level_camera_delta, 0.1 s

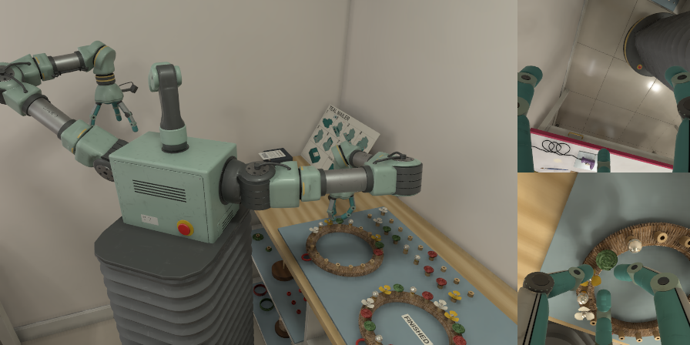R 273 753 1070, 0 100 -1, 30 0 -95, 28, tips 0 -22 146, 19 11 146, -19 11 146. L -508 459 1204, 0 100 0, 94 0 -34, 142, tips 0 82 147, 71 -41 147, -71 -41 147. Base. Camera 1657, 0 48 88, 100 1 0

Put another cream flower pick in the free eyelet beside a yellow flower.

R556500528501500500499t500501500i500500500m500500500 L500500500500500500500 B500500500
